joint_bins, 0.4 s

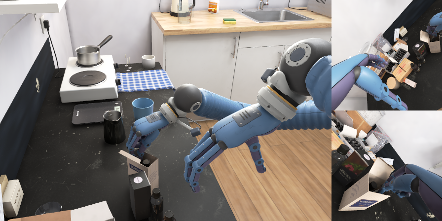R joints 52 49 -24 106 46 -67 15, 845 -393 894, 35 1 -94, 91 25 34, 0, tips 17 33 144, 15 52 142, 7 35 78, -9 33 66. L joints 123 21 -91 103 -103 88 -98, 701 -92 1084, 0 0 -100, -100 0 0, 116, tips 15 27 139, 23 -111 142, 6 -111 142, -11 -111 137. Torso joints 231. Camera 896 261 1455, -17 -84 -52, -98 20 1

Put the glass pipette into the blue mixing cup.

138 126 126 123 137 115 127 0 128 128 128 128 128 128 128 128 128 128 128 128 128 128 128 128 128 128 128 255 128 128 128 128 128 128 128 128 128 128 128 128 128
